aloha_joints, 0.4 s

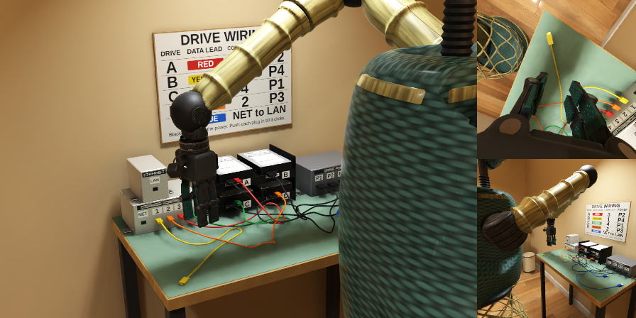R joints 122 5 60 111 -65 -59 -8, 561 166 125, 0 -4 -100, 99 13 0, 43. Torso joints 596. Base. Camera -493 692 619, 82 -49 -30, -52 -85 -3
[2.134, 0.085, 1.043, 1.930, -1.128, -1.029, -0.143, 0.38, 0.596, 0.000, 0.000, 0.000]

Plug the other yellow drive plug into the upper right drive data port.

[2.028, -0.029, 1.053, 1.909, -1.262, -1.000, -0.444, 0.39, 0.597, 0.000, 0.000, 0.000]
